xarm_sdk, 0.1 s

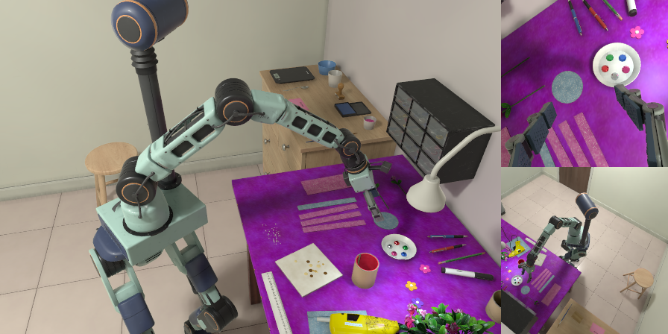R 421 600 879, 27 37 -89, 70 -70 -8, 94. Camera 909 -296 1776, -62 49 -61, 64 77 -3
arm.set_servo_cartesian([421.2, 600.2, 878.6, -174.8, -27.1, 42.6])
arm.set_gripper_position(579)

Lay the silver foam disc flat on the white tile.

arm.set_servo_cartesian([417.5, 641.4, 852.6, -177.3, -31.6, 51.4])
